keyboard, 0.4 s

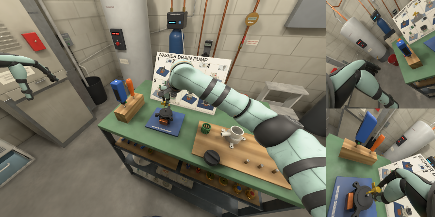R 1 337 408, -2 100 -1, -41 0 91, 4, tips 12 27 105, 13 50 106, 6 37 57. L -373 173 296, 0 100 2, 3 2 -100, 81, tips 13 10 103, 18 -89 104, 3 -90 105. Base. Head 10 32. Camera 478, -2 68 73, 100 3 0

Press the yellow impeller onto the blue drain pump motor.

R> x4 thumb 2 0 -1 L> d53 f109 w30 i3 e1 l7
